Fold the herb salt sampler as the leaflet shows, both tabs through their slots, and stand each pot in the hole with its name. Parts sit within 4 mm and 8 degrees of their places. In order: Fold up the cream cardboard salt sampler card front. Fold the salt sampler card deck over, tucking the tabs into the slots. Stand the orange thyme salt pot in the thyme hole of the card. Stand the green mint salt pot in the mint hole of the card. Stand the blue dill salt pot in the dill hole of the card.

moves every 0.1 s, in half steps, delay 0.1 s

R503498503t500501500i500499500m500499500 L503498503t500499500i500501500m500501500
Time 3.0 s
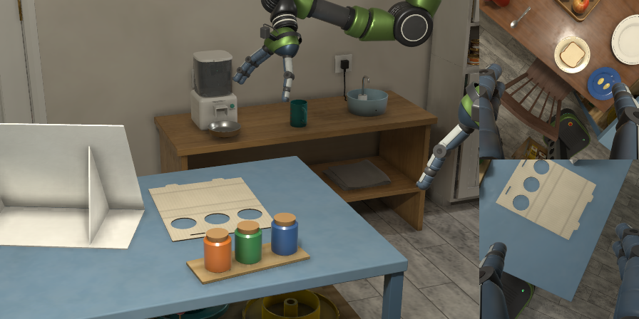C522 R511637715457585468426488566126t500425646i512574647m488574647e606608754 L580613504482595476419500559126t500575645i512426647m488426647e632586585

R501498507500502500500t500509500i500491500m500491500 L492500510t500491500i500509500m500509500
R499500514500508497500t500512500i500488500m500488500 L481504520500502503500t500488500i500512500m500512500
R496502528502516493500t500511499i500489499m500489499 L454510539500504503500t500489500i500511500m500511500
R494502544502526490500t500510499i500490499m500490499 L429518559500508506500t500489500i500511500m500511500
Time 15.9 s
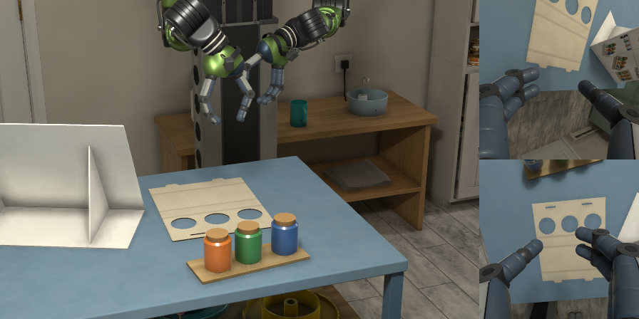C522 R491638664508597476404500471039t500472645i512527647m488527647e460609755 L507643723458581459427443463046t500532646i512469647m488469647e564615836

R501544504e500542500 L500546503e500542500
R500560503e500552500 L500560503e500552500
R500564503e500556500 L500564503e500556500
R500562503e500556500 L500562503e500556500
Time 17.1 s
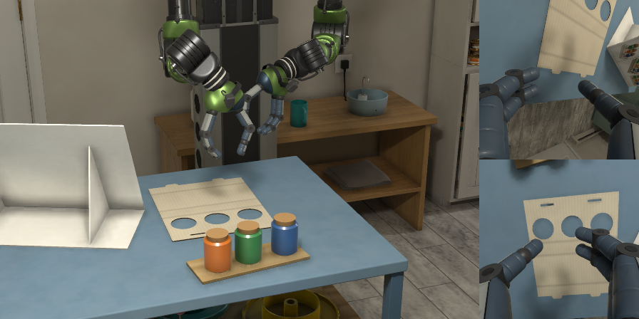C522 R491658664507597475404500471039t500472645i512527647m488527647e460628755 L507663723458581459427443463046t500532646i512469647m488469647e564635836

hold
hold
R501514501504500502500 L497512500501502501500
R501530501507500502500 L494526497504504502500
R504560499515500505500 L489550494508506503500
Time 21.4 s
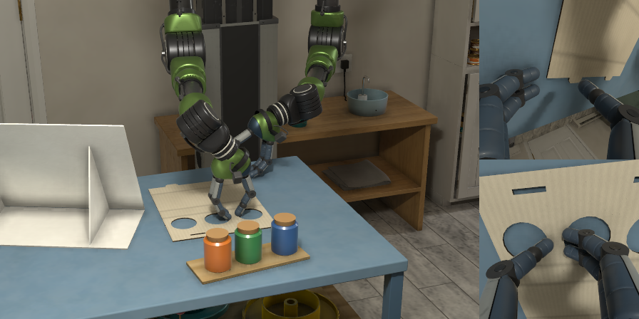C522 R493695663500600500404500471010t500485646i512512647m488512647e463622742 L499691720449582474427443463046t500532646i512469647m488469647e560635823

Rt500506499i500497499m500499499
Rt500507497i500493497m500494497
Rt500518491i500484492m500485493
Rt500527483i500475487m500476488
Rt500530482i500473486m500474487
hold
Ri500474486m500475487
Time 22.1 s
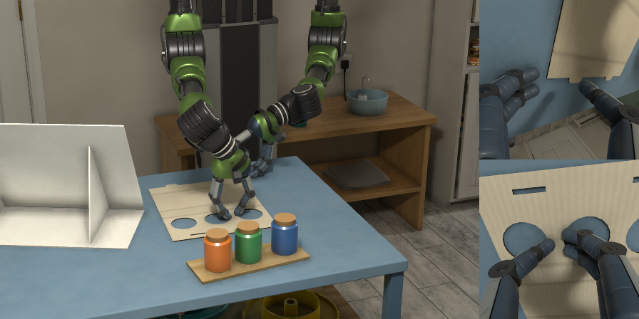C522 R493695663500600500404500471008t500486646i512512648m488512647e463622742 L499691720449582474427443463046t500532646i512469647m488469647e560635822

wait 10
R500500503503500500500
R501498501507500502500
R501494501508500503500
R500488500511500503500
R500486500511500503500
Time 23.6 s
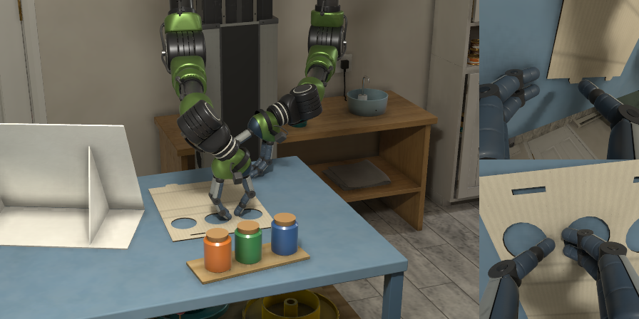C522 R493695663499600502404500471008t500486646i512512648m488512647e464621741 L499691720449582474427443463046t500532646i512469647m488469647e560635822

R500488500511500503500
R501490501
hold
hold
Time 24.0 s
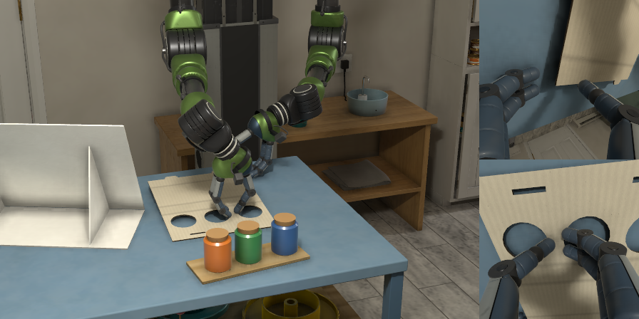C522 R493693663498600508404500471008t500486646i512512648m488512647e464619737 L499691720449582474427443463046t500532646i512469647m488469647e560635823

hold
hold
L489500499
L478502496
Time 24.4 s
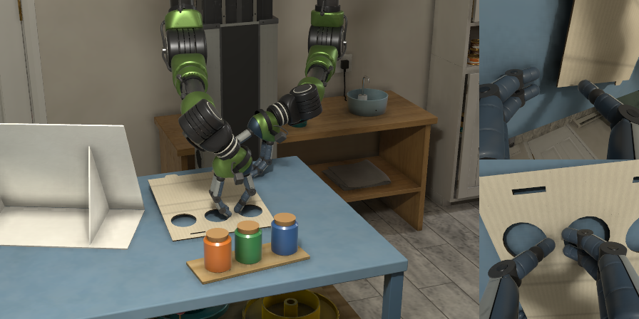C522 R493693663498600509404500471008t500486646i512512648m488512647e464618737 L498691720449582474427443463046t500532646i512469647m488469647e560635822

L465502491
L458502490
R500502503497500500500 L457500491
R500506503493500498500 L462496491
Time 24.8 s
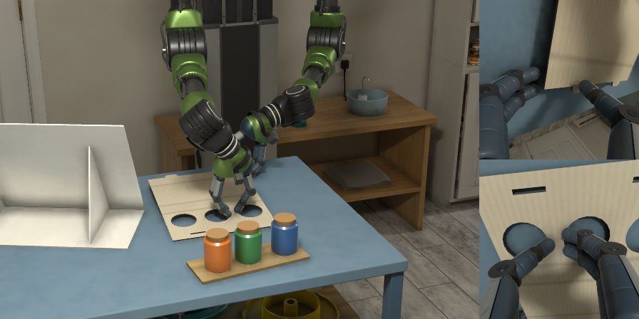C522 R493693663498600508404500471008t500486646i512512648m488512647e464618737 L493691718449582474427443462046t500532646i512469647m488469647e559635820

R500510506492500497500 L475480493497500500500
R500512506489500497500 L489462494496498498500
R500512506489500497500 L498436489492496497500
R500514506492500497500 L504416483489492494500i500501500
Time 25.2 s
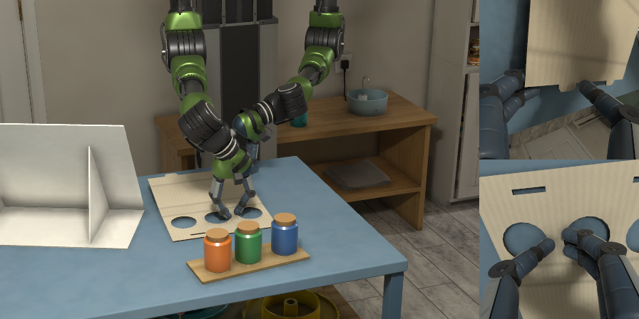C522 R493694663499600503404500471008t500486646i512512648m488512647e464620739 L489688717450582473427443463047t500532646i512467647m488469647e558635818

L507406472486490494500i500502500
L510404464485488492500i500503499
L514408452485486492500
R500508503500500500500 L515416445485488492500i500504499
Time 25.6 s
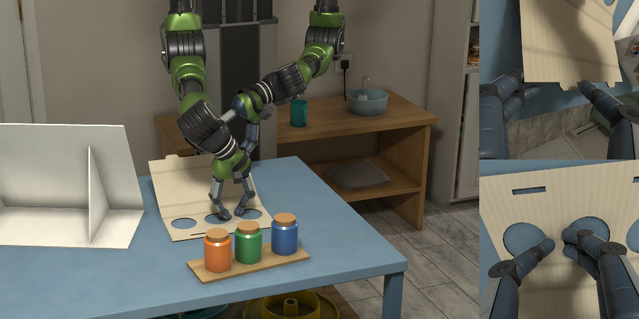C522 R493695663500600500404500471008t500486646i512512648m488512647e463621741 L490674712454581464427443463047t500532646i512467647m488469647e559635819

L515430448489490494500
L513448455490494495500i500504499
L508466471494496497500i500505499
L506484486
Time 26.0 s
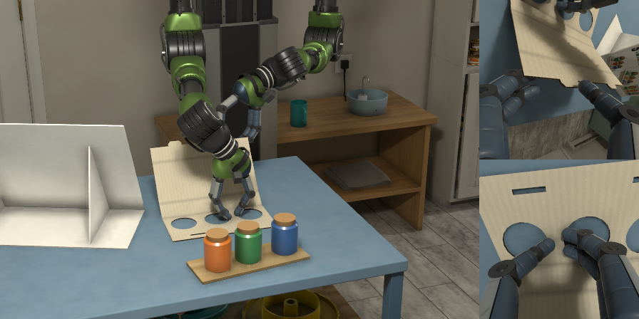C522 R493695663500600500404500471008t500486646i512512648m488512647e463621741 L492663703459580457427443463047t500532646i512468647m488469647e557635815

L501500504500500500500
L496516520501502501500
L490534536506504503500
L486552548508506503500i500504500
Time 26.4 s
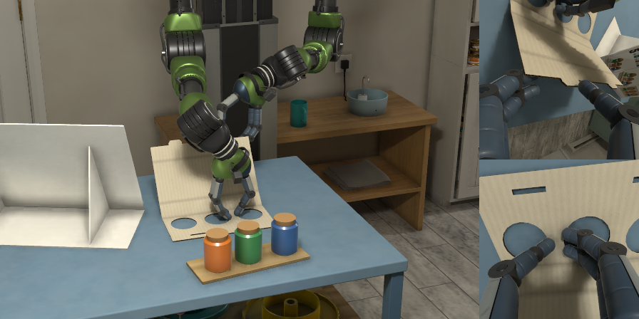C522 R493695663500600500404500471008t500486646i512512648m488512647e463621741 L492663704459580457427442463046t500532646i512469646m488469647e557635815

L486564550511510506500
L486570548512510508500
L490564539511510506500i500502500
L493550528510508505500i500501500
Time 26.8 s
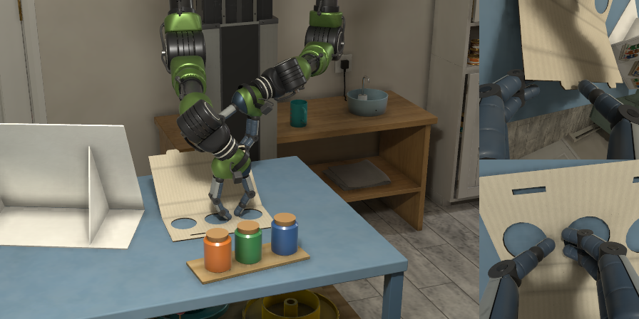C522 R493695663500600500404500471008t500486646i512512648m488512647e463621741 L490673712454581464427442463045t500532646i512472646m488469647e559635819

L496530517i500499500
L498516507
L500506503
Li500499500
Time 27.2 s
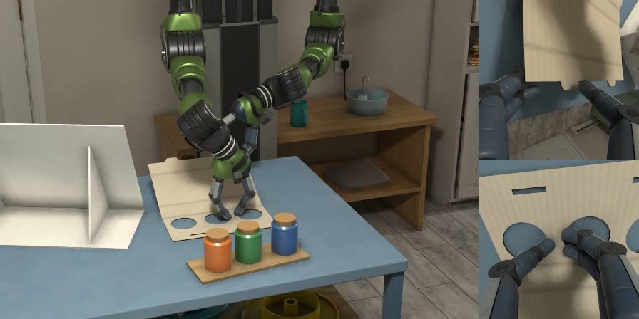C522 R493695663500600500404500471008t500486646i512512648m488512647e463621741 L489679715452582468427443463045t500532646i512471646m488469647e559635820

Li500498500
hold
Rt500529483
Rt500519489i500485492m500486492
Rt500496498i500506498m500506498
Rt500480500i500518499m500521500
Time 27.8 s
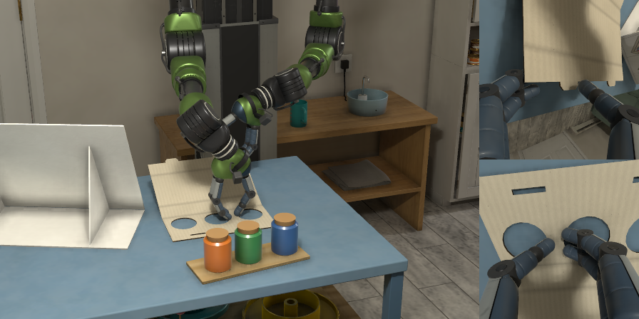C522 R493695663500600500404500471008t500486645i512512647m488512647e463621741 L489679715452582468427443463046t500532646i512469646m488469647e559635820

Rt500477501i500521500m500522501
Rt500476502i500524501m500521501
Rt500484500i500520500m500517500
Rt500489500i500515500m500513500
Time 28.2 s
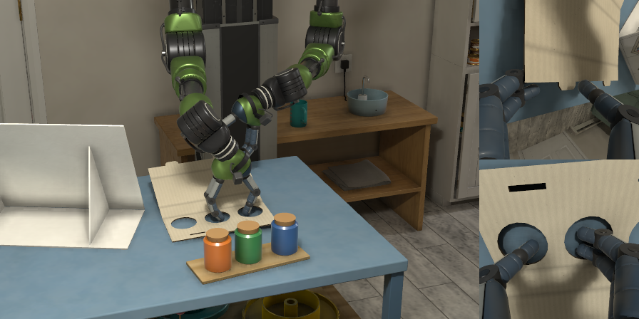C522 R493695663500600500404500471055t500462645i512535646m488533646e463621741 L489679714452582468427443463046t500532646i512469646m488469647e559635820

Rt500494500m500509500
Rt500507500i500495500m500495500
R498502504t500522496i500482498m500483498
R500488506t500533491i500472495m500473495
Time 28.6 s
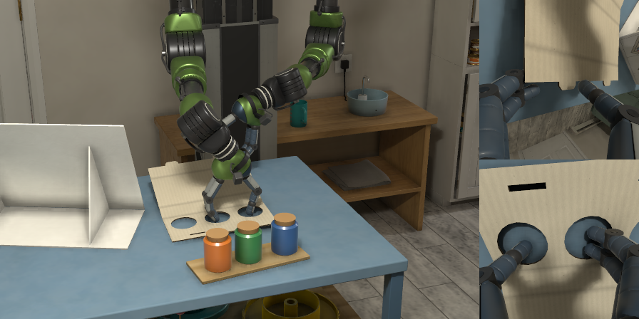C522 R493696663500600500404500471052t500465644i512535646m488533646e463622742 L489679715452582468427443463046t500532646i512469646m488469647e559635820

R500470506500500500500t500529491i500475495m500477495
R497444514497498500500t500487504i500509503m500511503
R490428528493498501500
R477430561486492502500
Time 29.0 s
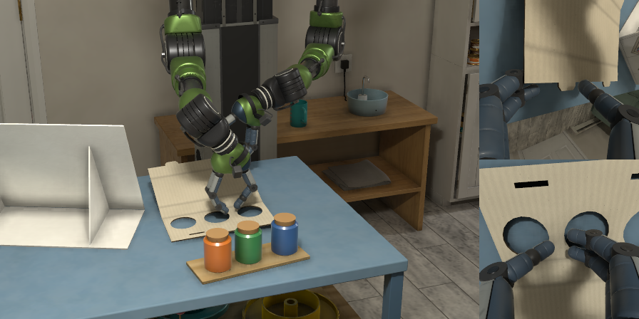C522 R492691664500600499404500471027t500479642i512523645m488523645e463623743 L489679714452582468427443463046t500532646i512469646m488469647e559635820

R466444590480488505500
R458466611478488506500i500502500m500502500 L500508506501502501500
R458486614478490506500 L500520508504502502500
R466504599 L498532510506504503500
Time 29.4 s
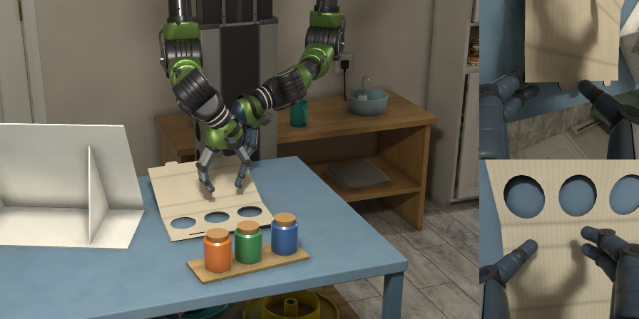C522 R487682677498599489406494466052t500465646i512534647m488534647e460630760 L489680715452582469427443463046t500532646i512469646m488469647e559635820

R475516574 L498538510506504503500
R487514545499498501500 L498540510506504503500
R493510522 L500538508
L501534507503502500500
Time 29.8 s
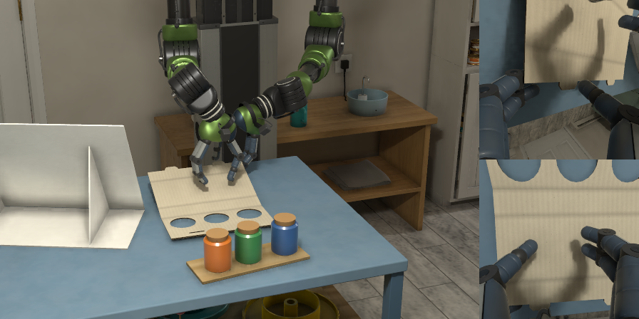C522 R483684688497599484407491464052t500465646i512534647m488534647e458634776 L489686716450582472427443463046t500532646i512469646m488469647e559635818

L501530507503502500500
L500520506
hold
hold
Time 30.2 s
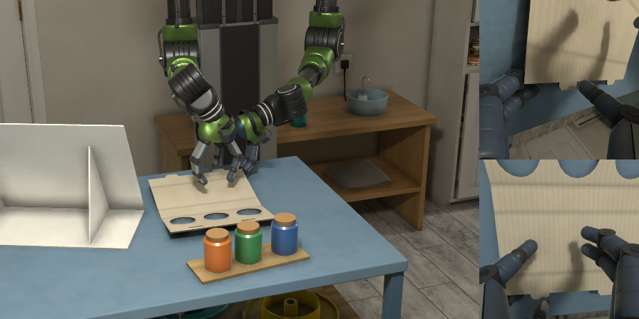C522 R483684689497599484407491464052t500465646i512534647m488534647e458634777 L489690717449582474427443463046t500532646i512469646m488469647e558635818

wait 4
R501498501
hold
hold
Rt500491500i500509500m500508500
Rt500483500i500517500m500517500
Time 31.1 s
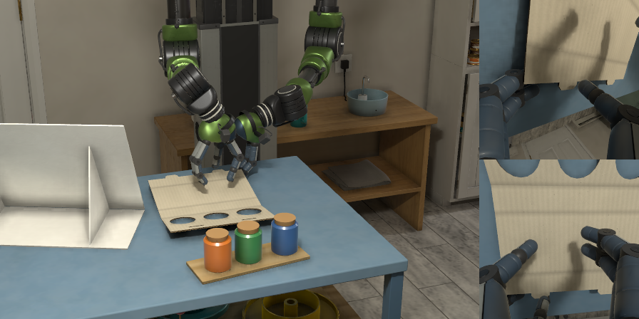C522 R483684689497599484407491464053t500465646i512534647m488535647e458634777 L489690717449582474427443463046t500532646i512469646m488469647e558635817

Rt500476500i500524500m500524500
Rt500476500i500526499m500526499
Rt500478500i500521500m500521500
Ri500514500m500513500
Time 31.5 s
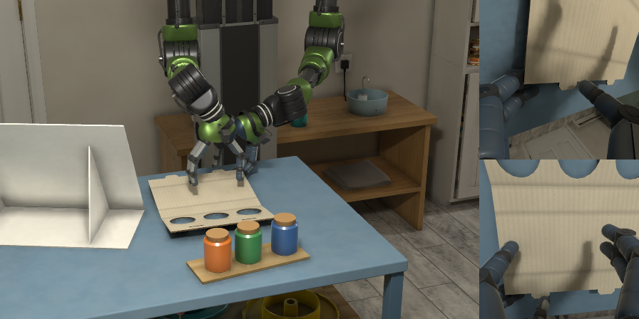C522 R483684689497599484407491464108t500437646i512562647m488562647e458634777 L489690717449582474427443463046t500532646i512469646m488469647e558635817

Rt500491499i500508499m500508499
hold
hold
R500508500504500502500i500501500 L500502503499502501500
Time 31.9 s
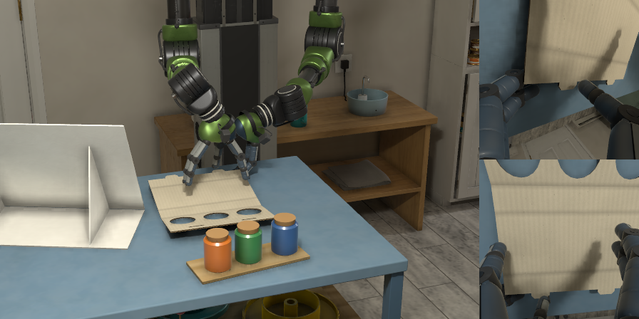C522 R483684689497599484407491464126t500425645i512573646m488573646e458634777 L489690717449582474427443463046t500532646i512469646m488469647e558635817

R501518499510502505500m500501500 L500504506499504501500
R502534496517504506500
R502544493522504510500 L500500503500502500500
R500550494518504508500
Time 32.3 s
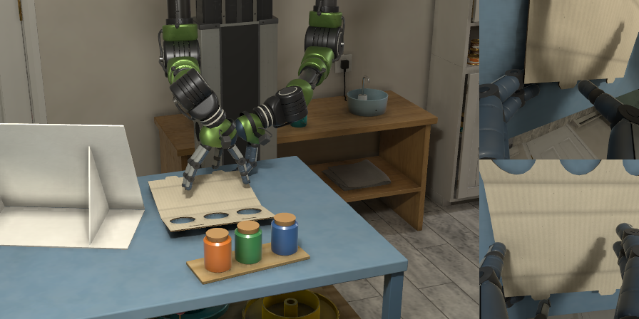C522 R483688688495599490407491464126t500425645i512574647m488574646e458634774 L489691717449582475426443464046t500532646i512469646m488469647e558635817

R500550497
R500546500
R498544504
R500542506t500503501 L502486496499498499500i500502500
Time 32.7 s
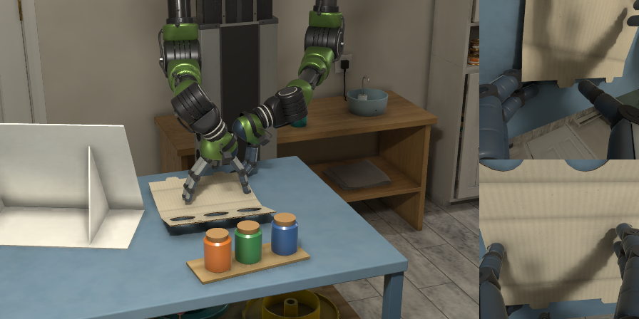C522 R483694687494600497407494465126t500422644i512574647m488574646e459633768 L489691717449582475426443464047t500532646i512467647m488469647e558635817

R501536507t500504502 L505476487494496497500i500503500
R501532510t500505503 L507468475490492495500i500504500
R502530511t500507504 L510466464488490492500i500507499
R502530514t500508504 L515472454486488491500i500511499
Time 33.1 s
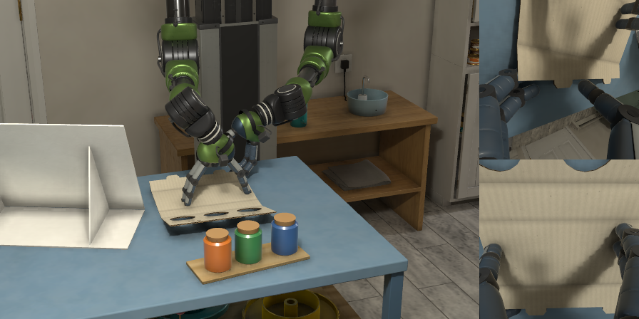C522 R483695687498600498406498465126t500420643i512574647m488574646e459632767 L489689715450582470427442464050t500532646i512461647m488469647e558635817

Rt500509504 L518482443486490491500i500513499
R499528514t500510504 L518498440488494492500i500514498
Rt500510504 L518512440i500515498
Rt500511505 L515522448i500517497
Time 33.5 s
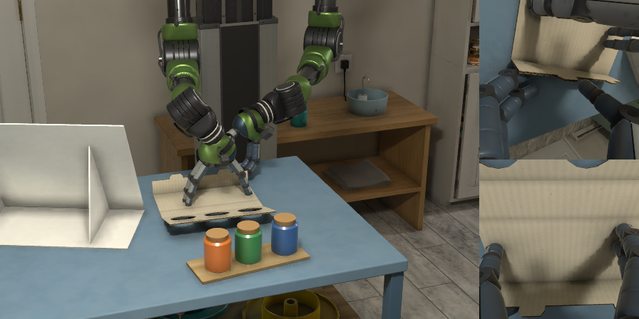C522 R484695687498600497406497467126t500422644i512574647m488574646e459633767 L491688710454582465427443462049t500532646i512462647m488469647e558635816

L513524455i500515498
Rt500512505 L509520468i500512499
Li500509500
Rt500512505 Li500503502
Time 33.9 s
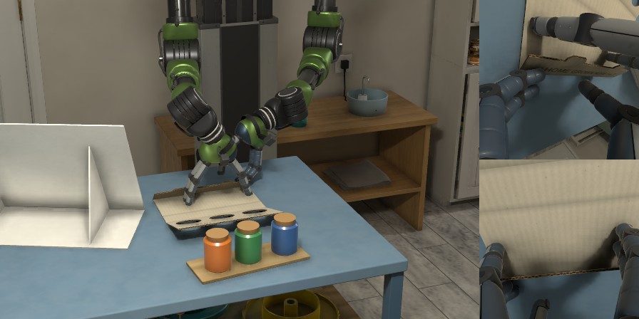C522 R484695687498600497405497468126t500423645i512574647m488574646e459633768 L492690705455582463427443463041t500532646i512479643m488469647e556634811

Rt500512505 Li500496503
Rt500513505 Li500491504
Rt500514505 Li500489504
Li500487504
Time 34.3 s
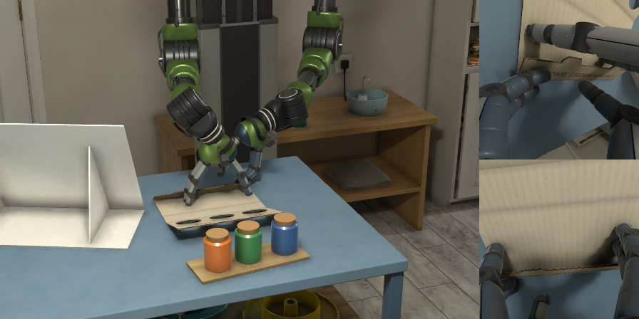C522 R484695687498600497406498467126t500422645i512574647m488574646e459633768 L492690704455581463426443464039t500532646i512482644m488469647e556634810

Rt500514505 L503506497500500500500i500484504
Rt500515505 Li500482504
L503508497i500480504
Li500478504
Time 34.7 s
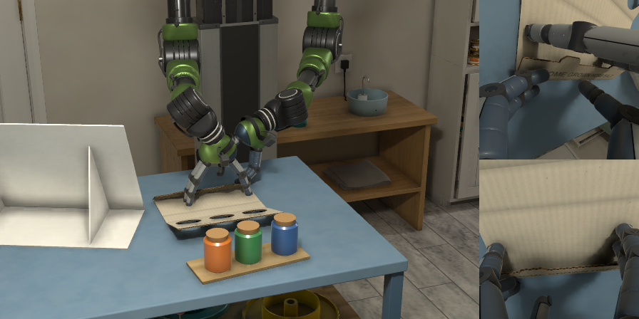C522 R484695687498600497406498467126t500423644i512574647m488574647e459633768 L492690704455581462426443464040t500532646i512480644m488469647e556634810

Rt500516506 Li500476504
Li500474504
Rt500517506 Li500473504
Li500471503
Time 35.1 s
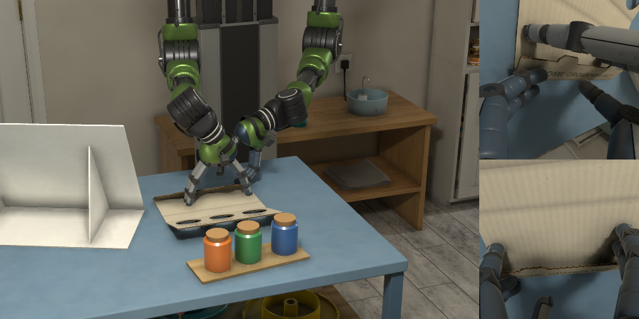C522 R484695687498600497406498467126t500423644i512574647m488573647e459633768 L492690703455581462427442464041t500532646i512478645m488469647e556634810

Rt500518507m500501500 Li500469503
Li500468503
Li500467502
Rt500519506 Li500466502
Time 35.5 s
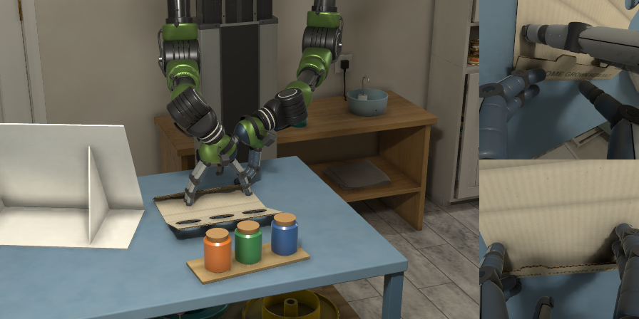C522 R484695687499600497406498467126t500423645i512574647m488573647e459633768 L492690703455581462426442464042t500532646i512476645m488469647e556634810

L507512502i500465502
R492526515m500502499 L505504509i500464501
R491522514 L502494517i500464501
R492520512 L496486531503500500500i500465500
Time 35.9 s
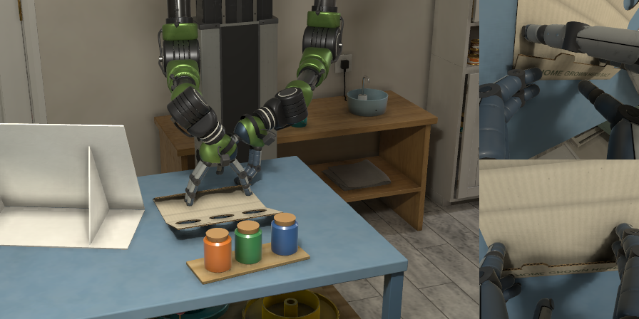C522 R484695687499600497406498467126t500424645i512574647m488573647e459633768 L492688704455581462426442464047t500532646i512467647m488469647e556634811

R492516512t500518506m500502499 L492482545504502502500
R492512510 L492488556506504503500i500479498
R492510510t500518506m500499500 L499494561507506505500i500491499
R494508508t500518506m500499500 L524490554504502502500i500519501
